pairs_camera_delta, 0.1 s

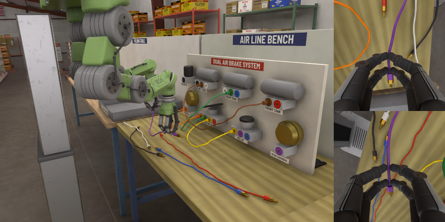R 12 99 1228, 4 96 29, 61 -25 75, 3, tips 19 -11 145, 18 8 145, -18 9 145, -18 -8 145. L -94 -20 1573, 5 96 27, -97 11 -23, 0, tips 19 3 147, 18 -8 149, -18 -8 149, -18 9 149. Base. Camera 1360, -4 -96 -28

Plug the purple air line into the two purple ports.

R: position x=+5 y=-3 z=-20 rotation rx=-0.7 ry=-12.9 rz=-3.8 grip=-3 thumb thumb_x=+0 thumb_y=+14 thumb_z=-6 index index_x=+0 index_y=-20 index_z=-10 middle middle_x=+0 middle_y=-20 middle_z=-10 ring ring_x=+0 ring_y=+19 ring_z=-10 | L: position x=+29 y=-9 z=-45 rotation rx=-0.8 ry=+1.0 rz=+0.4 thumb thumb_x=+0 thumb_y=-19 thumb_z=-11 index index_x=+0 index_y=+30 index_z=-18 middle middle_x=+0 middle_y=+32 middle_z=-19 ring ring_x=+0 ring_y=-32 ring_z=-19 | base forward=+0 left=+0 turn_left=+0.0
